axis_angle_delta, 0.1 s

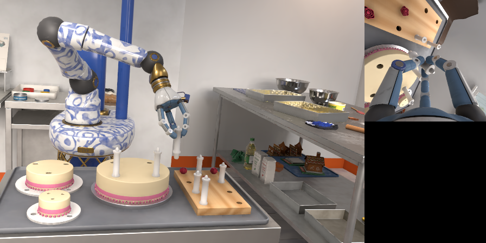R 487 348 194, 48 38 -79, 85 1 53, 13, tips 0 -11 146, 9 5 147, -20 11 147. Base. Camera 1620 207 480, -97 12 -21, 11 99 9

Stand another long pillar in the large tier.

position: -2.9 -4.6 -0.2; rotation: -0.37 0.32 -0.87 2.3; gripper: 0.0; thumb: 0.0 0.4 -0.2; index: -0.5 0.2 -0.2; middle: 1.3 -0.8 -0.6
base: 0.0 0.0 0.0
